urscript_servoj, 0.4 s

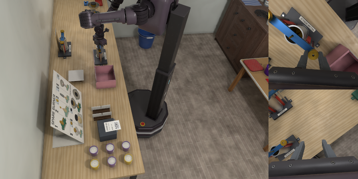R joints 72 45 -89 107 -63 -33 136, 518 -128 1058, 41 10 -91, 13 -99 -5, 50. L joints 81 35 -117 99 -59 -12 -130, 415 150 951, 0 0 -100, -97 23 0, 29. Torso joints 928. Base. Camera -377 1257 2105, 24 -59 -77, -88 -47 9
servoj([1.2535, 0.7801, -1.5450, 1.8657, -1.0970, -0.5800, 2.3730]) # right
rq_move(140) # right
servoj([1.4219, 0.6069, -2.0419, 1.7358, -1.0359, -0.2077, -2.2759]) # left
rq_move(188) # left
set_torso([0.928])
set_base([0.000, 0.000, 0.0000])

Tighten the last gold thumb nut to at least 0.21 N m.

servoj([1.2540, 0.7799, -1.5447, 1.8660, -1.0981, -0.5794, 2.3742]) # right
servoj([1.4893, 0.5730, -2.1346, 1.7454, -0.9796, -0.1659, -2.7300]) # left
rq_move(153) # left
